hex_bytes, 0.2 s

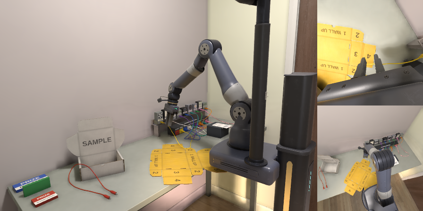R 46 401 1372, -22 97 -10, -42 -1 91, 25. Base. Camera 549, -1 20 98, 100 4 0

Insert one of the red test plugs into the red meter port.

97F6DA8648897DA63EC58800800800
